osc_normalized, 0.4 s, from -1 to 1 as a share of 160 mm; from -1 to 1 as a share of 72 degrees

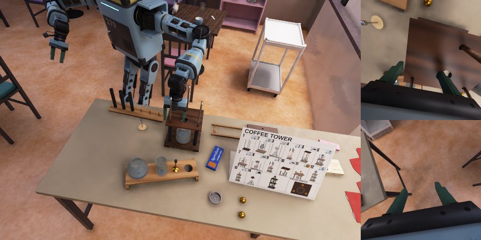R 454 -198 216, 55 15 -82, 26 -96 0, 70. L 296 690 183, 19 11 -98, -52 85 -1, 87. Base. Camera 861 1166 993, -53 -41 -74, -65 76 5

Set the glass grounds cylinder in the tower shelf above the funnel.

[-0.318, -0.003, 0.002, 0.000, 0.000, 0.000, -0.49, -0.008, 0.000, 0.285, 0.000, 0.000, 0.000, -0.57, 0.000, 0.000, 0.000]
